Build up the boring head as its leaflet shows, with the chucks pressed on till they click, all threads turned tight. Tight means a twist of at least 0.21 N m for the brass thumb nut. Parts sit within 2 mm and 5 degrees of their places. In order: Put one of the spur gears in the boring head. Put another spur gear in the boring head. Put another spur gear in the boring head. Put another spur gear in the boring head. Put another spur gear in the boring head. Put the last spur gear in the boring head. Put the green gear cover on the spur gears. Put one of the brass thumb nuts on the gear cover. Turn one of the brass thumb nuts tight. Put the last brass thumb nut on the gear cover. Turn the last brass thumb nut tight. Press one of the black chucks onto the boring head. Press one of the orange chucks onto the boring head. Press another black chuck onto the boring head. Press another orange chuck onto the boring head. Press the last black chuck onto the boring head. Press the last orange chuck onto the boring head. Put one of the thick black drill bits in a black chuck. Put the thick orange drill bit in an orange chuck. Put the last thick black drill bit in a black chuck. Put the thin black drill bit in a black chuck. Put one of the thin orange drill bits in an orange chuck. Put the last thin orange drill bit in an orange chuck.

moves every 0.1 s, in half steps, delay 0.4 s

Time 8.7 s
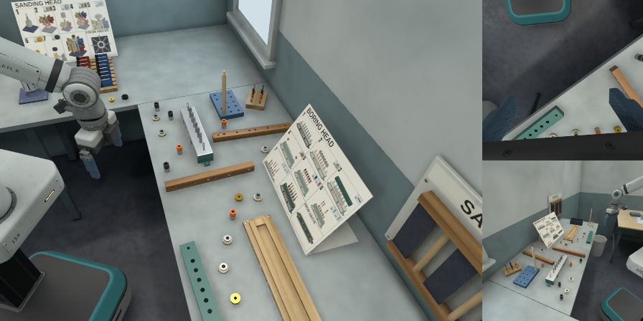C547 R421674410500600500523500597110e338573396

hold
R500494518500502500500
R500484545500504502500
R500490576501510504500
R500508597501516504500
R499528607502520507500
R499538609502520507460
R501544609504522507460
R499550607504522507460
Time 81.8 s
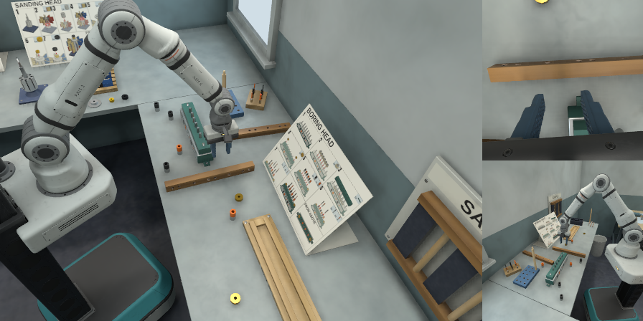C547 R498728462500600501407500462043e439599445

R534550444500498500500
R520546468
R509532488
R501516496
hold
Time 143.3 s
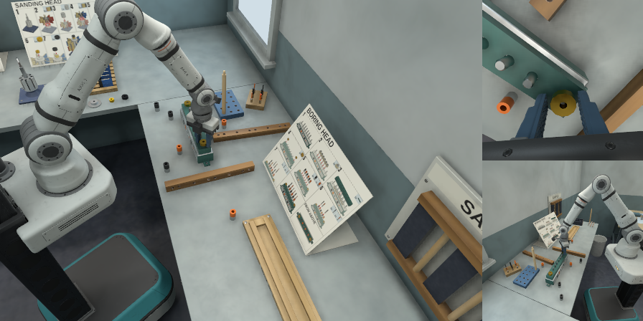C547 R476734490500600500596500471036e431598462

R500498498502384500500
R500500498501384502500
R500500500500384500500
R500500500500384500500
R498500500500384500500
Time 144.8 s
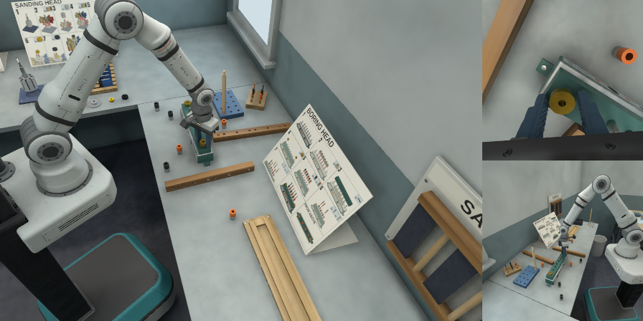C547 R476734490500600500406500535036e431598462

R500500500500384500500
R498500500500384500500
R498500500500384500500
R500500500500384500500
R500498500500388500500
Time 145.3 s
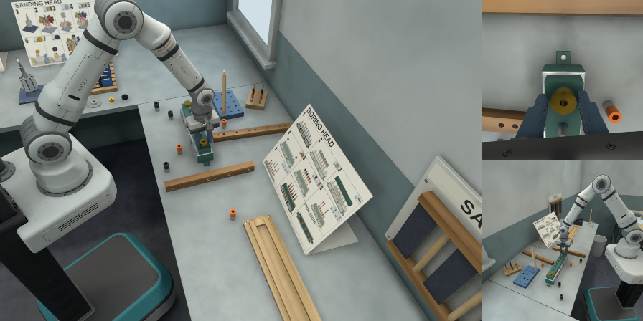C547 R476734490500600500421500439036e431598462

R500500500500404500500
R500500498500426500500
R500500498500458500500
R500498500500484500500
hold
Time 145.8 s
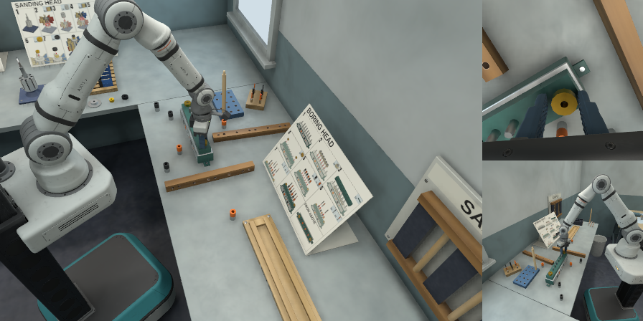C547 R476734490500600500509500400036e431598462

R500500500500500500464
hold
hold
hold
hold
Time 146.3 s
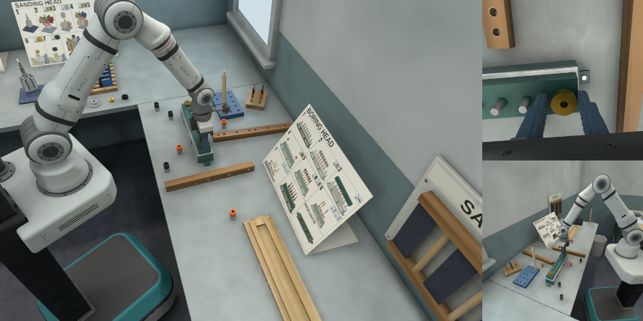C547 R476734490500600500534500406034e431598462

hold
R500500502502538500500
R500500502502576500500
R500500502500602500500
R500500502500612500500
R500500502500618500500
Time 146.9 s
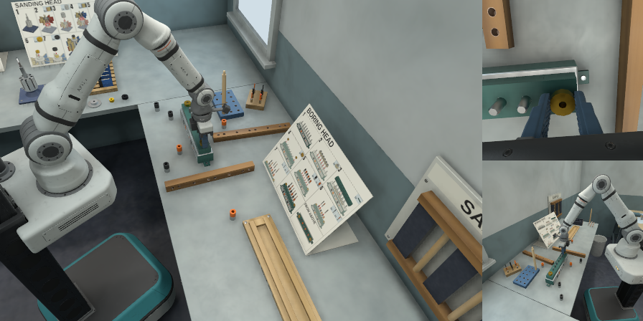C547 R476734489500600500533499406028e431598462

R500500502500618500500
R499500504500618500500
R499500504500618500500
R500500502500618500500
R500500502500618500500
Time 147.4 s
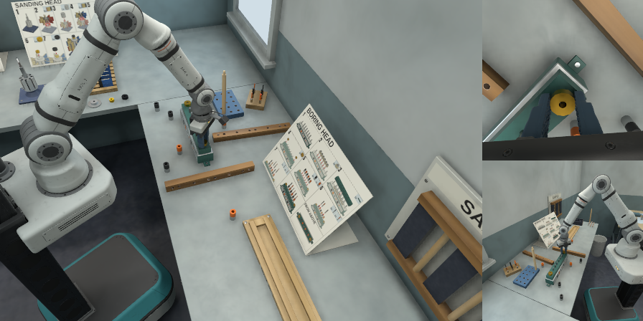C547 R476734489500600500445500417028e431598462

R500500502500618500500
R500500502500618500500
R500500502498618500500
R500498502498618500500
R500498502498618500500
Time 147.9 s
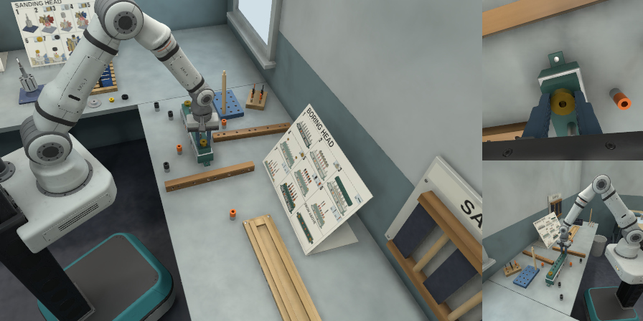C547 R476734489500600500400500503027e431598462

R500498502500618500500
R500498502498618500500
R500498502498618500500
R500498502498618500500
R500498502498618500500
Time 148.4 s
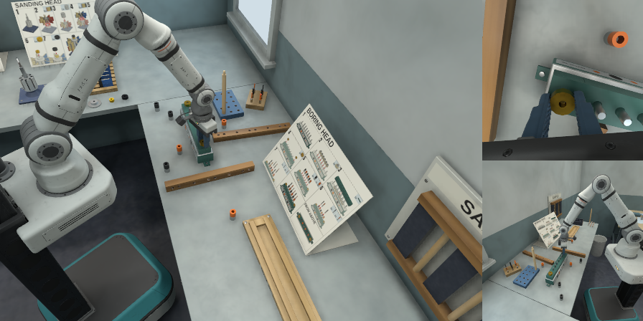C547 R476734489500600500451500587027e431598462

R500498502498618500500
R500498502498618500500
R500498502500618500500
R500498502500618500500
R500498502500618500500
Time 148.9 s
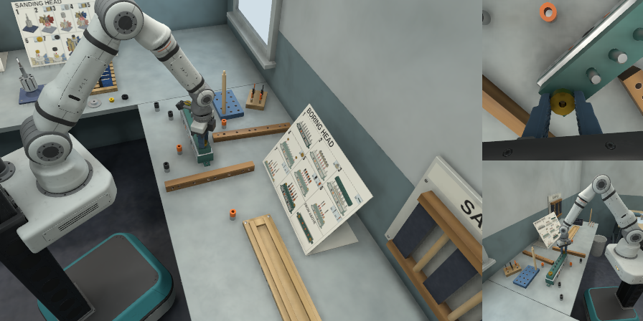C547 R476734489500600500549500587027e431598462

R500498502500618500500
R500498502500618500500
R500498502500614500500
R501498502500598500500
R501498502500576500510
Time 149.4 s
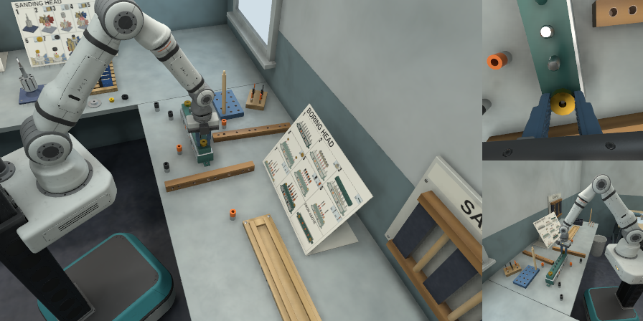C547 R476734489500600500600500504027e431598462

R501498502500544500509
R501498502500518500500
hold
R498500500498494500500
R498500500500462500500
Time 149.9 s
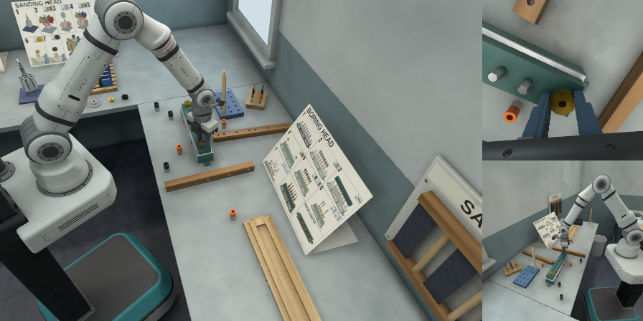C547 R476734489500600500571500429031e431598462

R500500500500428500500
R500498500500402500500
R500498500500390500500
R500500500500384500500
R500500498500384500500
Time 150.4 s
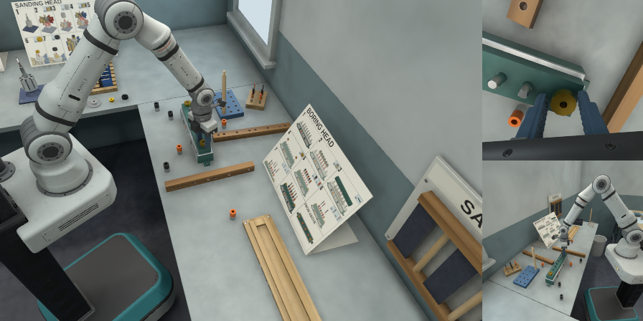C547 R476734490500600500579500439036e431598462

R500500500500384502500
R500498500500384502500
R500500500500382500500
R500500500502382500500
R500500500502384500500
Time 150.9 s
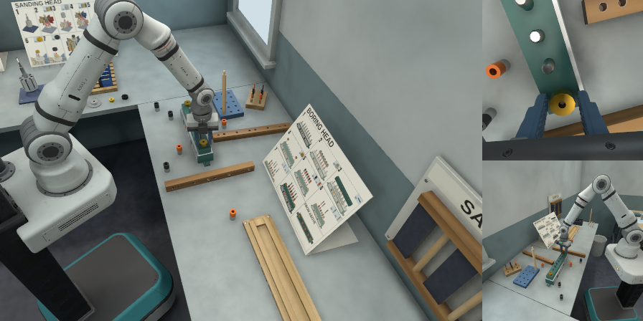C547 R476734490500600500595500531036e431598462

R500500500500384500500
R500500500500384500500
R498498500500384500500
R500498500500384500500
R500500500500384500500
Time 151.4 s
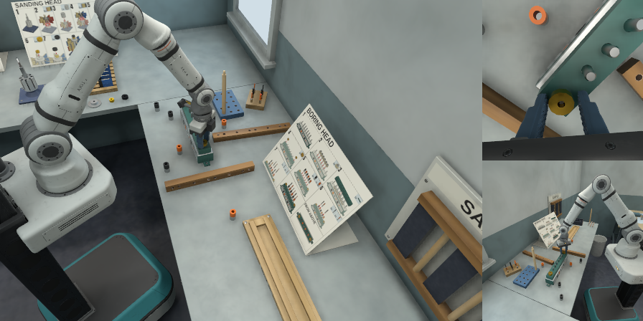C547 R476734490500600500512500599036e431598462

R500500500500384500500
R500500500500384500500
R500500500500384500500
R500500500500384500500
R500500500500384500500
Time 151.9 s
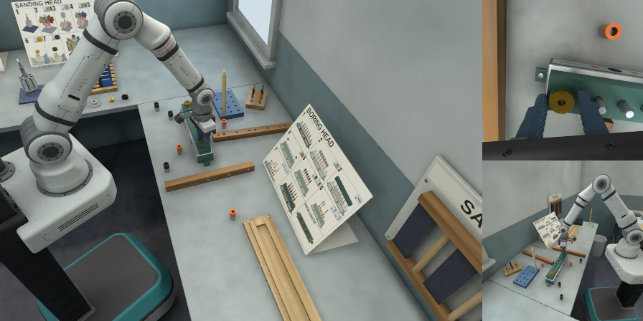C547 R476734490500600500428500570036e431598462

R500498498500384500500
R500498500500384500500
R500500500500384500500
R500500500500382500500
R500500500500382500500
